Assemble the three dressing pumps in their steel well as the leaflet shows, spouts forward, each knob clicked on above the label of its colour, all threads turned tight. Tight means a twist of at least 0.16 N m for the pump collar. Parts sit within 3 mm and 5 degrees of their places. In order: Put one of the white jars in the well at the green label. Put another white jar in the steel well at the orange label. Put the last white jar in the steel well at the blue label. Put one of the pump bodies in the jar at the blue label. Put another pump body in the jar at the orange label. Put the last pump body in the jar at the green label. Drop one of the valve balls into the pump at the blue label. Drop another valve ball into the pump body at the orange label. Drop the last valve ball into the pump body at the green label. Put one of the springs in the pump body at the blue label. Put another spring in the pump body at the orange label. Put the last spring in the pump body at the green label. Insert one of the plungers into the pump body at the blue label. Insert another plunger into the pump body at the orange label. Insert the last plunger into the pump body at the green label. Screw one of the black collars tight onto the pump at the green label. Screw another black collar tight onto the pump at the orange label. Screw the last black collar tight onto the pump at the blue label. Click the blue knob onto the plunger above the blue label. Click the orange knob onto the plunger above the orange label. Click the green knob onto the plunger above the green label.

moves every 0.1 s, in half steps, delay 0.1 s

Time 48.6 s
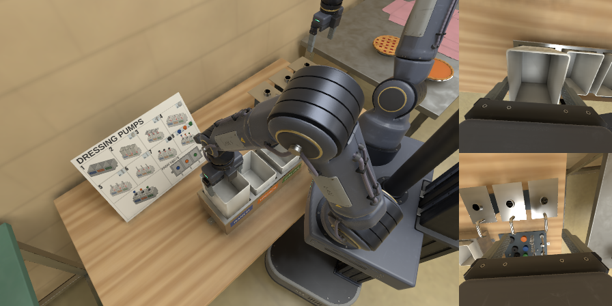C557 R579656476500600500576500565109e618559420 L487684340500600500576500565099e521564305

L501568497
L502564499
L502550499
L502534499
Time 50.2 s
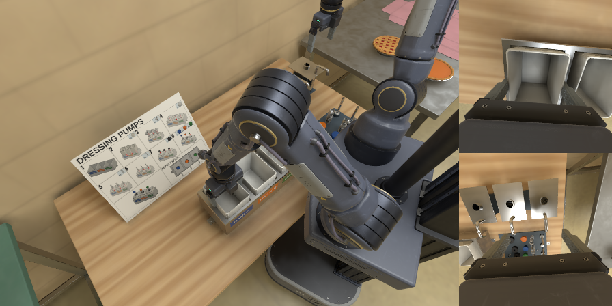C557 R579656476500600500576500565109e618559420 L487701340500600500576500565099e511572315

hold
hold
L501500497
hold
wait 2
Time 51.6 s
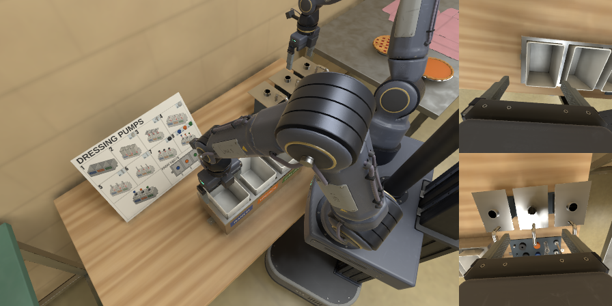C557 R555672465500600500576500565109e603564427 L484675330500600501576500565109e527560295

R404546451 L472454399
R412540455 L471458398
R425532462 L471462398
R441524469500500500460 L471462398
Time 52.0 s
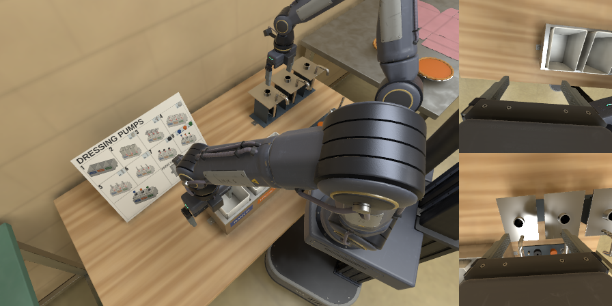C557 R536681455500600500576500565109e587569429 L477666309500600501576499565109e533559283

R457516478501500502460 L473464397
R473510485501500502460 L474464399
R489502494 L476468409
R499500498500500500460 L479474424
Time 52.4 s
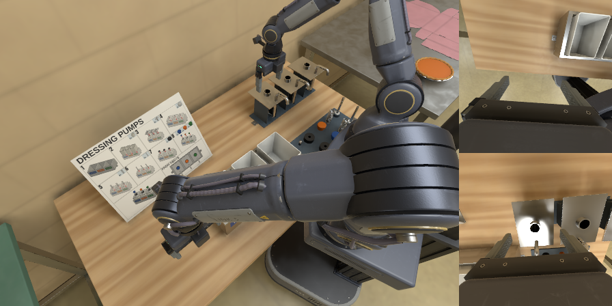C557 R529683452500600500576500565087e582571429 L471659289500600501576499565109e537558278

R502500499500500500460 L485480444
R502500499500500500473 L491488465
L496494484
hold
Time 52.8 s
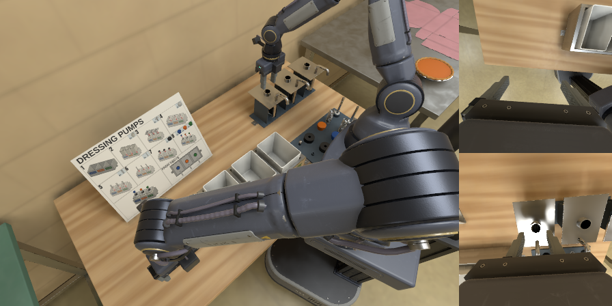C557 R529683452500600500576500565045e582571429 L468656280500600501576499565109e537559277

L502498499
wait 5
R503498501
hold
hold
hold
R503514501
R503532501
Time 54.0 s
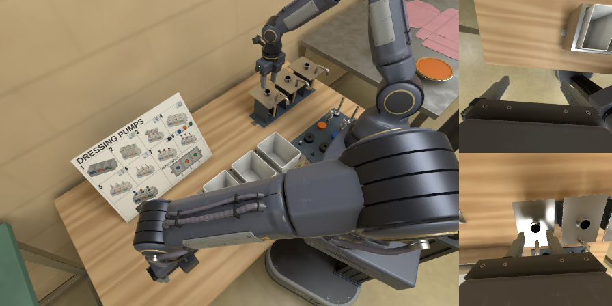C557 R529683452500600500576500565045e581571429 L468656280500600500576500565109e537559277

R503546501
R502550499
R502540499
R502528499
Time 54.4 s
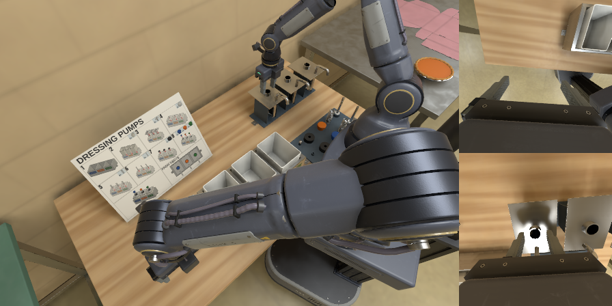C557 R529693452500600500576500565045e576576432 L468656280500600500576500565109e537559277

R502512499
hold
hold
R503498501498500501470
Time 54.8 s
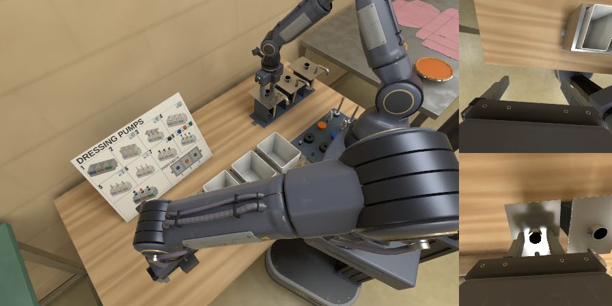C557 R529696452500600500576500565045e576577432 L468656280500600500576500565109e537559277

hold
hold
hold
hold
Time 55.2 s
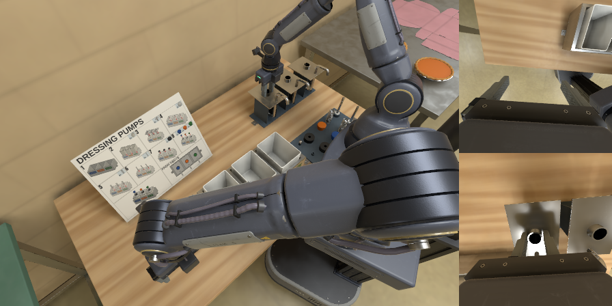C557 R529696453500600499576501565029e576577433 L468656280500600500576500565109e537559277

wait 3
R502480499
R502456499
R501422497
R502400499
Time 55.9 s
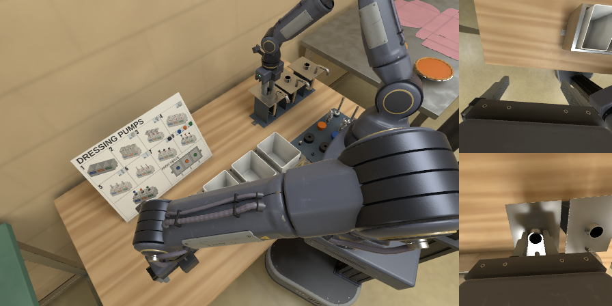C557 R529692453500600499576501565029e578575431 L468656280500600500576500565109e537559277

R500386500
R500384500
R500392496
R498404488
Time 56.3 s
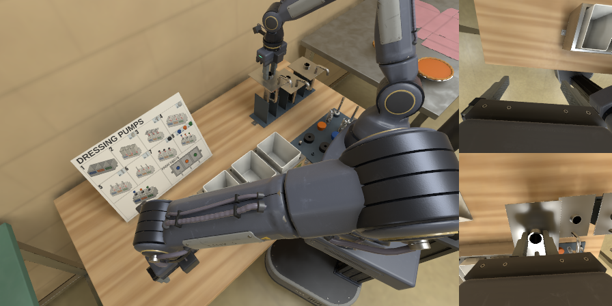C557 R529667452500600500576500565029e590565424 L468656280500600500576500565109e537559277

R486426465
R474444437
R464464413
R460482402
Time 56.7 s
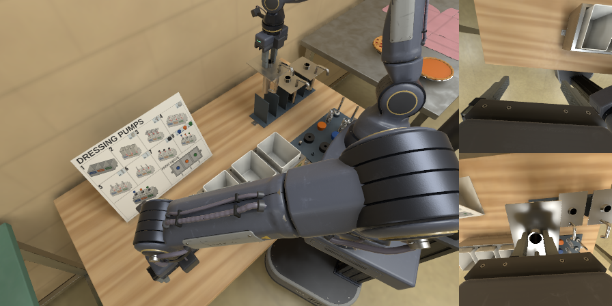C557 R525653443500600500576500565029e593562419 L468656280500600500576500565109e537559277

R458494396500500500500
R457500394
R457502394
R457504394
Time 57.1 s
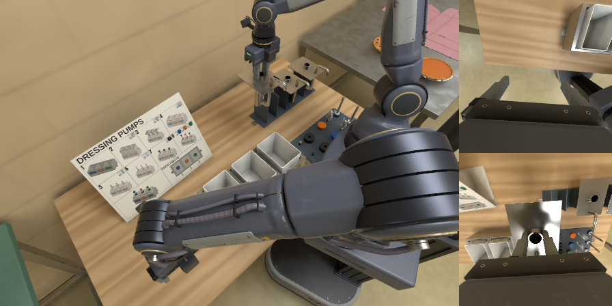C557 R516652422500600500576500565029e586561414 L468656280500600500576500565109e537559277

R458504396
R458506396
R458506396
R459506398
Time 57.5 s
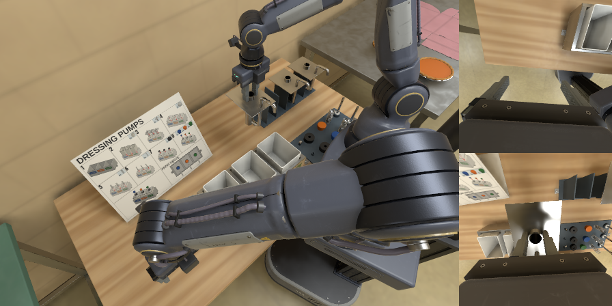C557 R506654400500600500576500565029e576563406 L468656280500600500576500565109e537559277

R458506396
R457506394
R457506394
R461506399
